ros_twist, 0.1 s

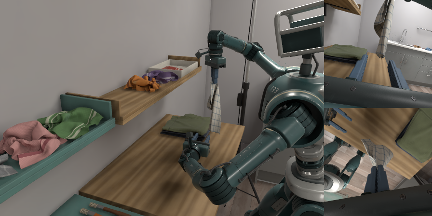R 398 -189 1195, -3 -4 -100, 74 -68 0, 2. L 398 -22 964, 0 -99 11, -100 0 0, 46. Base. Camera 117 1093 1509, 38 -86 -33, -91 -40 1

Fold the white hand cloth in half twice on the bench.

right_twist: {linear: {x: 0.000, y: 0.000, z: 0.000}, angular: {x: 0.00, y: 0.00, z: 0.00}}
right_gripper: {position: 0.000}
left_twist: {linear: {x: -0.055, y: -0.106, z: 0.001}, angular: {x: 0.00, y: 0.02, z: 0.33}}
left_gripper: {position: 0.046}
cmd_vel: {linear: {x: 0.000, y: 0.000}, angular: {z: 0.00}}
